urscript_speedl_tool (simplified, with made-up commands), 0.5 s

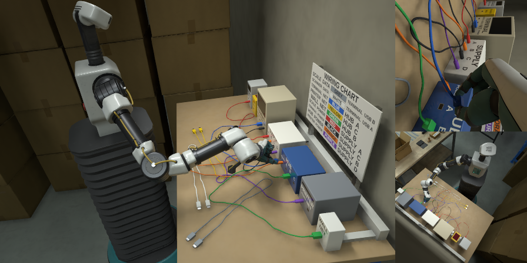R 231 723 871, 72 70 5, -7 -1 100, 3, tips 7 33 124, 16 58 125, 7 45 62, -10 43 56, -22 42 51. Base. Camera 1658, -6 53 84, 99 10 0

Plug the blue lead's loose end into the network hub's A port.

speedl(in_tool([0.035, 0.008, 0.060, 0.11, 0.03, 0.57]), a=5)
rq_move(255)
set_thumb([0.000, 0.000, 0.000])
set_index([0.000, -0.003, 0.000])
set_middle([0.000, 0.000, 0.000])
set_ring([0.000, 0.000, 0.000])
set_little([0.000, 0.000, 0.000])
set_base([0.000, 0.000, 0.000])
